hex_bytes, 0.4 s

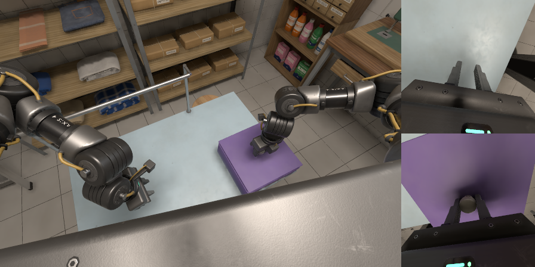R 246 692 314, 0 100 0, 90 0 43, 33. L -176 615 148, 16 96 24, 50 14 -86, 30. Base. Head -12 60. Camera 797, 0 87 50, 100 0 0

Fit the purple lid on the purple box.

81482080C800800800CA3800800800800800800B9D800800800800800
